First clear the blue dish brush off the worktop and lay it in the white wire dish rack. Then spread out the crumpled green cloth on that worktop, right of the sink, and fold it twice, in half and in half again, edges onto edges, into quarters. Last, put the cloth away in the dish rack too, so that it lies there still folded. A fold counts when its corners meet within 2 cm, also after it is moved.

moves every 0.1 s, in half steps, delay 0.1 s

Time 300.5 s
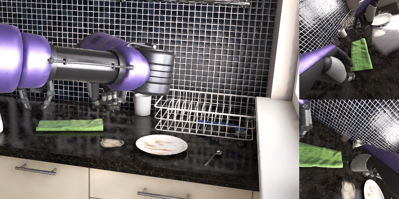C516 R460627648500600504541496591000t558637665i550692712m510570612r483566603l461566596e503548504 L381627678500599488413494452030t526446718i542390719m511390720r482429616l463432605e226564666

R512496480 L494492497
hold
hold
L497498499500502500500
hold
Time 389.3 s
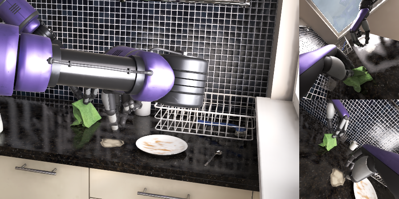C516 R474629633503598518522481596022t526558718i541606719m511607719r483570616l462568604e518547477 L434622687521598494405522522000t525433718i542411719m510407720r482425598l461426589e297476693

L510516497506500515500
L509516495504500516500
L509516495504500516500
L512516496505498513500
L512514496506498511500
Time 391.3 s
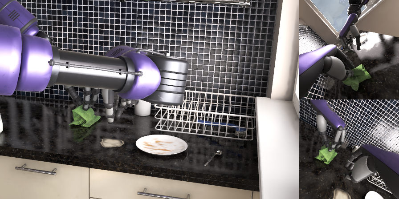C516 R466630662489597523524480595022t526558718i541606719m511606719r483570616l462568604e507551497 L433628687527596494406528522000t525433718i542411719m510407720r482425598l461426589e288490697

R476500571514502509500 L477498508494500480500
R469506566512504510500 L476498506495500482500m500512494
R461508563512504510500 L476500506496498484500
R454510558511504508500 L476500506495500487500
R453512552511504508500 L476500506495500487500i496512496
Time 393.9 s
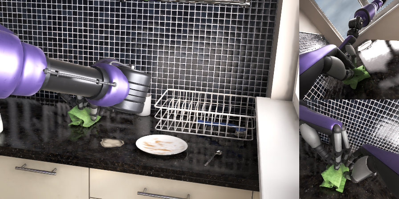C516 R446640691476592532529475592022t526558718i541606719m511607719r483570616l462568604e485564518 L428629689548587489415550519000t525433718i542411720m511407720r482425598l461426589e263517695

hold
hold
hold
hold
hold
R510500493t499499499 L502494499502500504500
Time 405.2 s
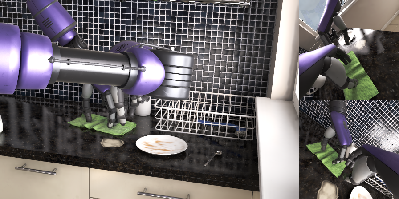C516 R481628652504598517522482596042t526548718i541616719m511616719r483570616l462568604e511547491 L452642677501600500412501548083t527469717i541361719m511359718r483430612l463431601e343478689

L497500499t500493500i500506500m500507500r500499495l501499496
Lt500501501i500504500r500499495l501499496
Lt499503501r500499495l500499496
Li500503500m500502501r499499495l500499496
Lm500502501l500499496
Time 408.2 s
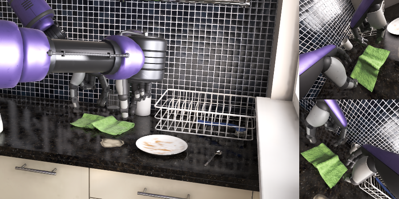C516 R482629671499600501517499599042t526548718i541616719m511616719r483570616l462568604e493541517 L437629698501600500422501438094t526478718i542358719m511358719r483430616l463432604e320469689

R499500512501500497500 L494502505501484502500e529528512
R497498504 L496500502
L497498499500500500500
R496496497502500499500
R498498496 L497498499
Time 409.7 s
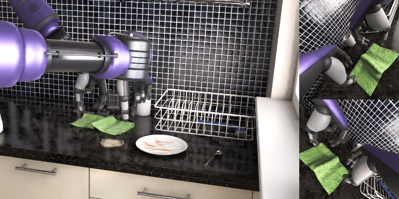C516 R482634677499600496517504598050t526544718i541620719m511620719r483570616l462568604e484544525 L438634700497600498428496430057t527460718i542376719m511377719r483430616l463432604e322477693

R497514506 L503514501498500501500t500499500r499500500l501500500e546518501
R499512503499500498500 L502514499t500497499i499502500m500502500r500500499l501500499e541514501
R496512502 L502512499t499500500i500501500m500500501r500500501l500500501
R496512502 L498514501m500499500
R497512499 L498514501i500499500m500499500
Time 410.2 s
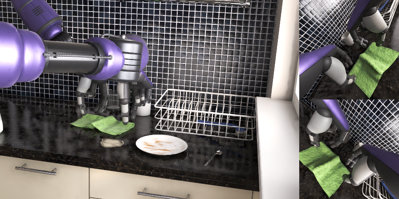C516 R482639679499600494517506598050t526544718i541620719m511620719r483570616l462568604e479546528 L439639700496600496428494430053t526458717i541379719m511379720r483430615l463432604e326480694

R496512497 L499514498
R496512497 L499514498l501500499
R496512497 L497512499
R495508496 L498508501
R497500495 L497502499t500499500
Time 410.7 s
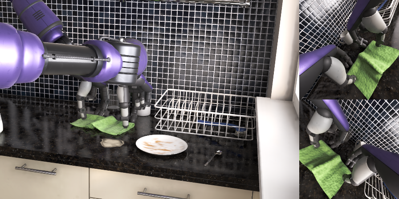C516 R482643680499600494517506598050t526544718i541619719m511620719r483570616l462568604e478548529 L440642700496600496428495430055t526459718i541379719m511378719r483430616l463432604e327483695

R497500495500500500500 Lt501499500
Lt501499500
Rt500503500i500498500m500498500 Lt501496500i500501501m500502500
Rt500506500i500496500m500495500 Lt501494500i500503501m500505500
Li500504500m500505500
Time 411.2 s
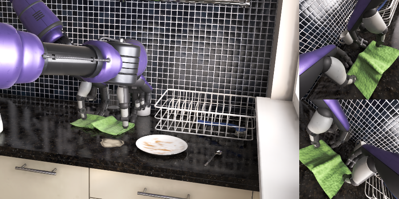C516 R482643679499600494517506598048t526545718i541619719m511619719r483570616l462568604e478548529 L440642700496600496428495430052t526457718i541379720m511379719r483430616l463432604e327483695

Rt500505500i500496500m500495500 Lt500495500i500506500m500505500
Rt500505500i500496500m500495500 Lt500495500i500507500m500505500
Rt500505500i500496500m500495500 Lt500495500m500505500
Rt500505500i500496500m500495500 Lt500495500i500507500m500505500
Rt500506500i500496500m500495500 Lt500495500i500507500m500505500
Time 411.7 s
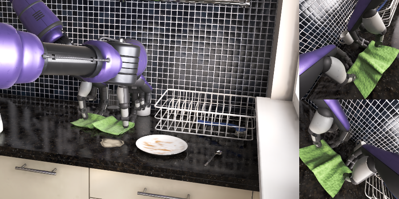C516 R482643679499600494517506598034t526551718i541612719m511611719r483570616l462568604e478548529 L440642700496600496428495430037t526451718i541387720m511387719r483430616l463432604e327483695

Rt500506500i500496500m500495500 Lt500494500i500507500m500505500
Rt500506499i500495500m500495500 Lt500494499i500507499m500505500
Rt501506499i500495500m500495500 Lt500493499i500507499m500505500
Rt501506500i500495500m500495500 Li500506500m500505500
Ri500495500m500495500 Li500505500m500505500
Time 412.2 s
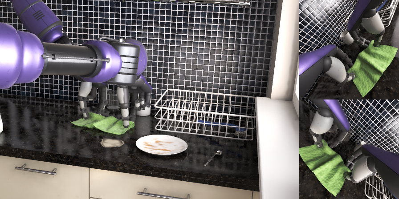C516 R482643679499600494517506598020t526558718i541605719m511603719r483570616l462568604e478548529 L440642700496600496428494430021t526444718i541398719m511395719r483430616l463432604e327483695

Rt500505500i500495500m500495500 Lt500496500i500505500m500505500
Rt500506499i500495500m500495500 Lt500496500i500506500m500505500
Rt500507499i500495500m500495500 Lt500495500i500505500m500505500
Ri500495500m500495500 Lt500494500i500506500m500505500
Rt500505500i500495500m500495500 Lt500494500i500506500m500505500
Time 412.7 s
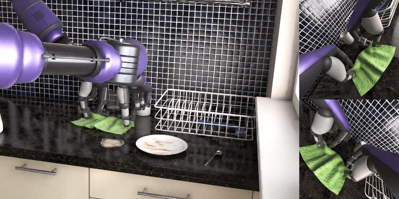C516 R482642679499600494517506598006t526564718i541598720m511596720r483570616l462568604e478548529 L440642700496600496428494430009t526440718i541406720m511403719r483430616l463432604e327482695

Rt501500500i500494500m500494500 Lt501494500i500506500m500505500
Ri500494500m500494500 Lt501493499i500505499m500505499
Ri500493499m500494499 Lt501498499m500506500
Rt500506499i499497499m500497498 Lt501493498i499504498m500502499r500500499
R498500496t501515496i498494497m499494496r500501496l501500497 Lt501485496i498508497m500505497r500499496l500499497
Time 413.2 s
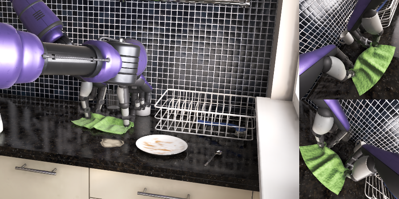C516 R482642679499600494517506598001t526563718i542591720m511590721r483570616l462568604e478548529 L440642700496600496428494430001t526437718i542411720m511409720r483430616l463432604e327482695

Rt502523493i497491496m499490494r500500495l501501495 Lt502476493i497511496m499508495r500500495l501500495
Rt503526492i497489496m499488494r500500495 Lt503474492i496513496m499510495r500500495l501499495
Rr500500495l501501496 Lr500500495l501499496
Rr500501495l501501496 Lt503475492r499500495l501499496
Ri498489496m498487494r500501495l501501496 Lm499510495r499499495l501499496
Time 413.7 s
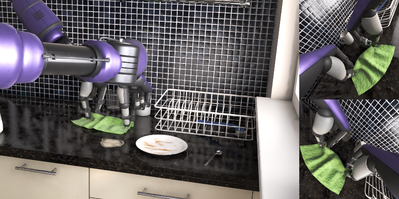C516 R482642679499600494517506598000t526566718i541591720m511591720r483571609l463570598e478548529 L440642700496600496428494430000t525435718i542413720m511410719r483429609l463430598e327483695

Rt502525492r499501495l501501496 Lr500499495l500499496
R498500496502500499500r499501495l500501496 Lr500499495l500499496
Ri497489496r499501495l500501496 Lr500499495l500499496
R498502496503500501500r500501496l500501496 Lr499499496l500499496
Rr500502497l500501497 L496504500501500497500r499498497l500499497
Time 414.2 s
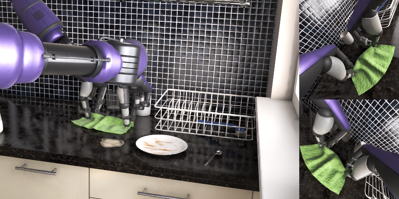C516 R482642679499600495517505598000t526566718i542590720m510590720r483572601l462572591e479548528 L440642700496600496428495430000t525436718i542413720m511410719r483429601l462428591e327483695

R498502496502500499500r500502498l500501498 Lr499498498l500499498
Rr499502498l500501499 Lr500497498l500499499
R498502496502500499500r499503498 L495504498502500499500
Lr500498499
hold
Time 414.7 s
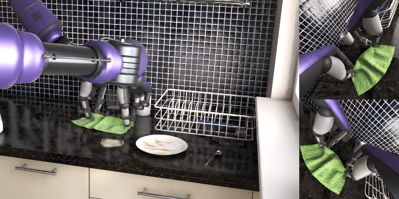C516 R482642679500600496517504599000t526566718i542590720m510590720r482575598l461573589e479548528 L440642700497600497428496430000t525435718i542413720m511410719r483426598l461427589e325484695

L496506500
R498500496 L496504500
R499488494503500501500 L493492499502500499500
R498472492506500499500t503525491 L487476498504500498500
R496458488506500499500i497488495 L484462495504500495500
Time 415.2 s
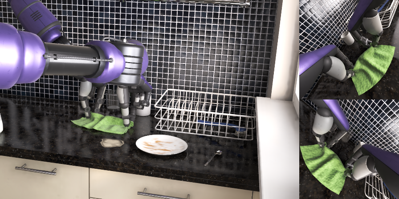C516 R482640679500600498517502599000t526566718i542590720m510590720r482575598l461573589e483547525 L439640700498600498428497430000t525435718i542413720m511410719r483425598l461427589e323483695

R493452486504500500500 L483454493504500495500
R493448483 L479450491
R491444482 L479446486e509460482
R491438478498500501500 L480440483
R487434475 L476438481
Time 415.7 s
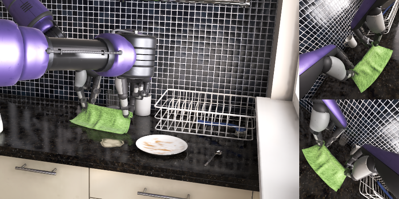C516 R480627675501600501517499599000t526566718i542590720m510590720r482575598l461573589e490539520 L435626698502600500428501430000t525435718i542412720m511410719r483425598l461427589e312477693

R487442475 L476444481
R487452480 L480456483
R489462479 L480464483
R491462478 L482464482
R489462479 L481464481
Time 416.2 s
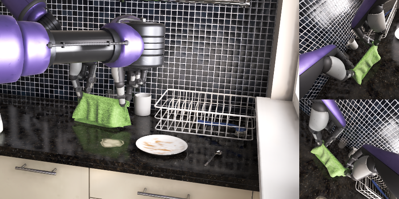C516 R477614670501600501517499599000t526567718i542590720m510590720r482575598l461573589e495531515 L431614693502600500428501430000t525435718i542412720m511410719r483425598l461427589e304469689

R490466481 L483468484
R495480487 L486482491
R499492494
L496500500
Lt503474492
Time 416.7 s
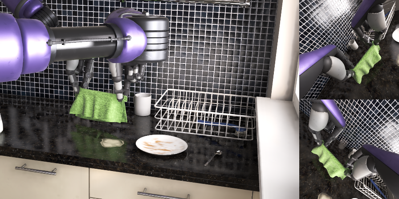C516 R475610667500600501517499599000t526567718i542591720m510590720r482575598l461573589e497529513 L429610690501600500428500430000t525435718i542412720m511410719r483425598l461427589e302466688

L496498500
hold
Lt503474491
Lm499511494
hold
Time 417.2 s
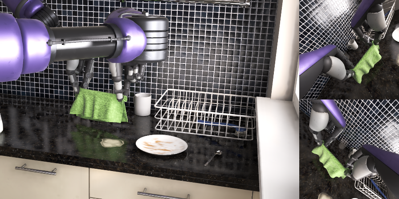C516 R475610667500600500517500599000t526567718i542591720m510590720r482575598l461573589e497529514 L429610690500600500428500430000t525435718i542412720m511409719r483425598l461427589e302466687

hold
hold
hold
hold
hold
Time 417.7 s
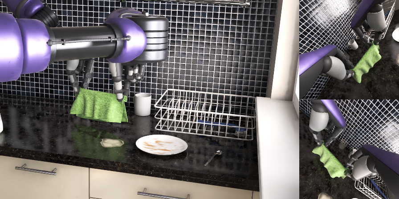C516 R475610667500600500517500599000t526567718i542591720m510590720r482575598l461573589e497529514 L429610690500600500428500430000t525435718i542412720m511409719r483425598l461427589e302466687

hold
hold
hold
hold
hold
